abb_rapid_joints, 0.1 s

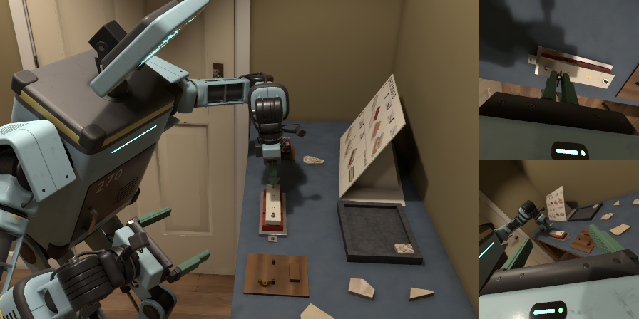R joints 43 49 3 119 -58 61 -25, 455 -222 1088, 27 96 -7, 90 -28 -34, 110. L joints 101 62 -69 128 -97 98 89, 420 276 942, 10 1 -99, 44 -90 4, 11. Torso joints 403. Base. Camera 906 -839 1662, -41 77 -48, 88 47 0
T_ROB_R: MoveAbsJ [43.3,49.3,3.1,119.2,-58.4,61.1,-25.1], vmax, fine, tool0;
T_ROB_R: g_MoveTo 110.0;
T_ROB_L: MoveAbsJ [101.2,62.3,-68.8,127.9,-96.9,97.8,89.2], vmax, fine, tool0;
T_ROB_L: g_MoveTo 11.2;
Set_torso [402.7];
Set_base [0.0,0.0,0.0];

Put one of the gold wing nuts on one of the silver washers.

T_ROB_L: MoveAbsJ [100.7,64.4,-68.4,126.3,-91.6,100.0,87.8], vmax, fine, tool0;
T_ROB_L: g_MoveTo 8.7;
